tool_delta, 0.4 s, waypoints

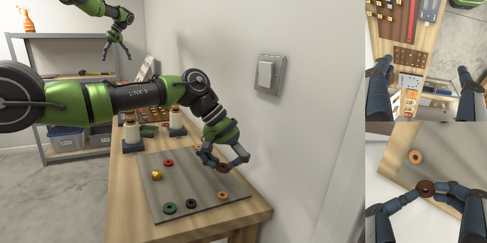R 108 321 477, 12 99 10, -87 6 48, 26, tips 0 -21 129, 12 22 130, -12 21 130. L -387 86 1259, 0 100 0, -92 0 -40, 126, tips 0 75 145, 12 -74 147, -12 -74 147. Base. Camera 383, 0 36 93, 100 0 0

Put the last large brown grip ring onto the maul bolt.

R477591434496498472485t500507497i500495499m500496499 L500500500500500500500 B500500500
